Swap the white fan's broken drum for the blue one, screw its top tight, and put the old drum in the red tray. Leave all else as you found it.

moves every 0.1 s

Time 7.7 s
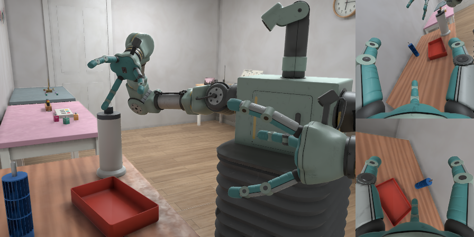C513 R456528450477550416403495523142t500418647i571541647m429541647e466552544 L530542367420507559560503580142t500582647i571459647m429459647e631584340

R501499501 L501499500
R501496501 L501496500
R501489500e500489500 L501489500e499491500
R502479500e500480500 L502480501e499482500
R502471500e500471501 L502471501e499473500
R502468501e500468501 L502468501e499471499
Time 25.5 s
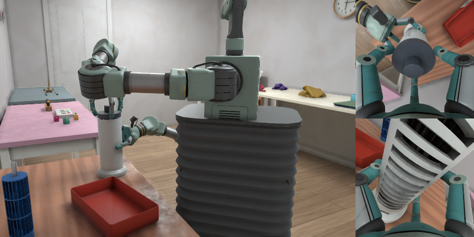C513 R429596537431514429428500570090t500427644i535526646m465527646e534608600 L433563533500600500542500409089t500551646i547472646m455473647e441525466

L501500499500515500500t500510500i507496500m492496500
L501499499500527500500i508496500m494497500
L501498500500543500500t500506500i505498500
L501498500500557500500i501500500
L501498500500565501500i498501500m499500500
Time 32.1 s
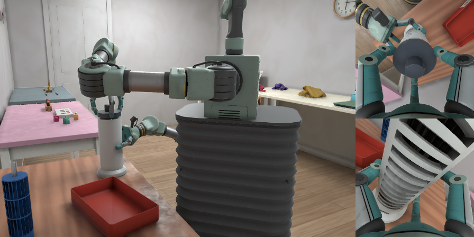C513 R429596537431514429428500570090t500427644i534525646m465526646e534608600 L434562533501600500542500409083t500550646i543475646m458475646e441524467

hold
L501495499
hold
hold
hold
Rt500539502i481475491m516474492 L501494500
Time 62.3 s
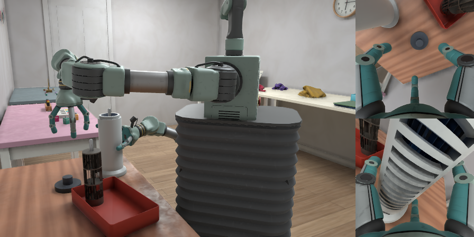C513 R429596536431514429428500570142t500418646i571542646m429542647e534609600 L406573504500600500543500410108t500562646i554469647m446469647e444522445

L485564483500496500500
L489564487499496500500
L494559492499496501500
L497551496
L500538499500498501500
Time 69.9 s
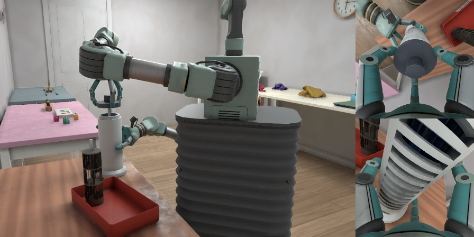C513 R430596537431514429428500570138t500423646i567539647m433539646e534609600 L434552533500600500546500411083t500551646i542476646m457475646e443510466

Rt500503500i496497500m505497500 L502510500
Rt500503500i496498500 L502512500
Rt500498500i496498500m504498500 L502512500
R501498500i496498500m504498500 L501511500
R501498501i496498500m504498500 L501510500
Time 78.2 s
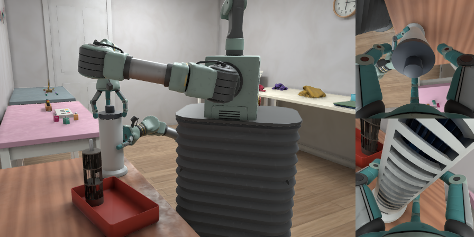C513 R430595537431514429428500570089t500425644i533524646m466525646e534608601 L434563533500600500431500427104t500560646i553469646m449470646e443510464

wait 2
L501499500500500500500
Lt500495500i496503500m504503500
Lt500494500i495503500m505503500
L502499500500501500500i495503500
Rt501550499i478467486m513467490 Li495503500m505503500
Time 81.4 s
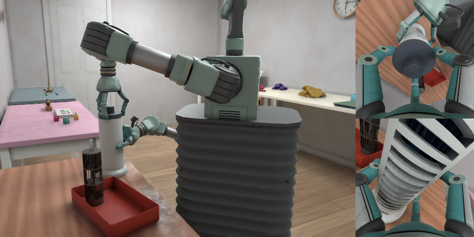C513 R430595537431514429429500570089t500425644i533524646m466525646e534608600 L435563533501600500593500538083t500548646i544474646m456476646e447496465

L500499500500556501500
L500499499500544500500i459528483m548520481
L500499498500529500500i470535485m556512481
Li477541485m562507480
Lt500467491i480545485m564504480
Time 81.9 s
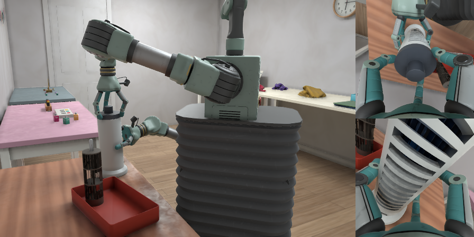C513 R430595537427514433432500574089t500425644i533524645m466525644e535610597 L435563534501600500598499478085t500546645i528463645m443487645e447495465

Li480547485m565503480
Lt499467491i481548484m566501480
Rt501540502i479475490m510476495 Lt499475494i478539487m558508483
Rt501513503i493492499m503491500 L502499497500504502500t500491499i490512498m520506499
R502501500t500499499i501500500m500500501 L502499497500499502500t500501500i500499500m499500500
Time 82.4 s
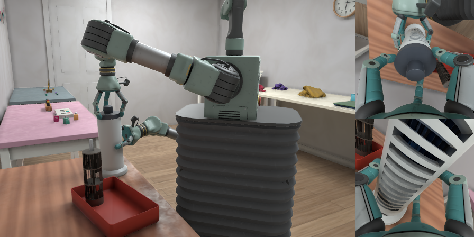C513 R430595537426514434433500575090t500424644i533525645m466526644e536610597 L434563534501600500598499479085t500547645i529464645m444486646e447495465

Rt500498499i502500500m498500500 L501500497499494501500t500502500i501499500m498499500
Rt500498500i502501500m497501500 L500500497499491501500t500503500i503499500m498498500
Rt500497500i503501500m495501500 L500500498499490500500t500503500i504499500m497498500
Rt500496501i520508500m477509501 L501498498500491500500t500513501i519497501m494487501
Rt500494502i533514499m465515500 L502493498500494500500t500521500i531497500m488482501
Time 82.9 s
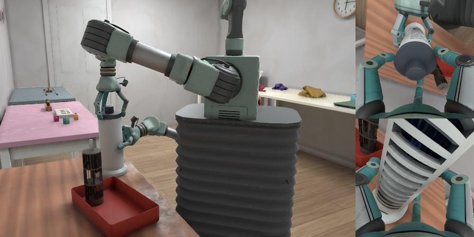C513 R430596538430514430429500570103t500419643i540528646m461529645e535609600 L434563534500600500600500491098t500554646i536461646m439482646e447495465

Rt500499503i543519495m460516498 L502486498t500525499i528499500m492484501
R502498498t500498502i523511498m478508499 L502473499t500511500i515503500m499489500
Rt500500501i506503500m494501500 L501461500t500501501i503504500m505495500
Rt500500501m503497502 L501453501m507498500
R503498499t500502501i496497503 L501451500i499502500
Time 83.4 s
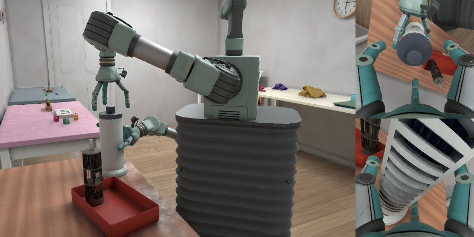C513 R430596537431514429428500570142t500415646i573543645m428542645e534609600 L434552533500600500600500494128t500572647i561463646m436464647e450488465

R505497502i498498501 L502460500t500499500
R509496506t500502500 L502472500
R515493515 L502485500m501500500
R522490522
R529486530
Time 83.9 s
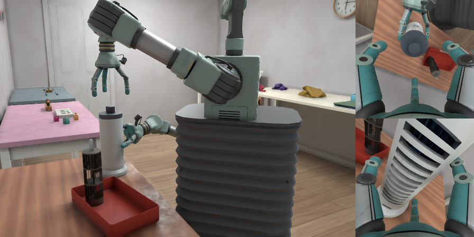C513 R434594541431514429429500570142t500418647i571541646m429541646e538608604 L434541533500600500600500494125t500571647i561464646m439465647e453482466

R535483534e530494531
R534482534e530492530
R531484530e527492526
R523488522
R515492514
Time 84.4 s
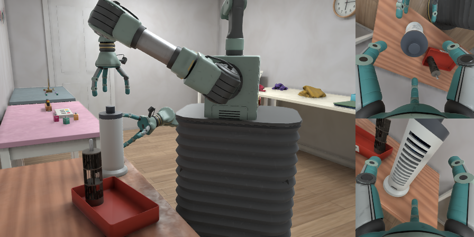C513 R448588554431514429429500570142t500418647i571541646m429541646e550605616 L435541534500600500600500494125t500571647i561464646m439465647e453482466

R508495506
hold
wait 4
L501499498
hold
hold
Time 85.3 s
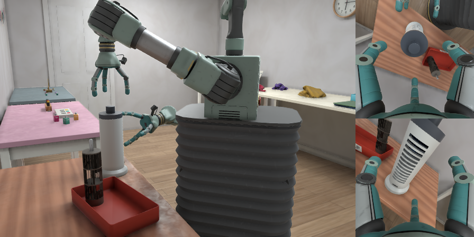C513 R449587556431514429428500570142t500418647i571541646m429541646e552605618 L434541533500600500600500494125t500571647i561464646m439465647e453482465

hold
hold
L501499499
hold
hold
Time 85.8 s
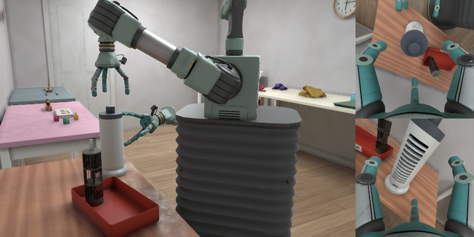C513 R449587556431514429428500570142t500418647i571541646m429541646e552605618 L434541533500600500600500494125t500571647i561464646m439465647e453482465

hold
hold
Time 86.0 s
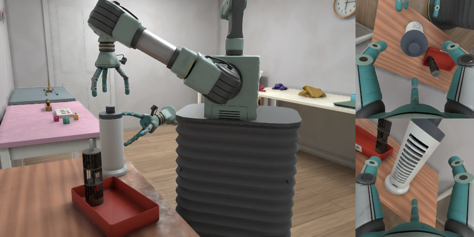C513 R449587556431514429428500570142t500418647i571541646m429541646e552605618 L434541533500600500600500494125t500571647i561464646m439465647e453482465

hold
hold
hold
hold
hold
hold
hold
hold
L501499499
done
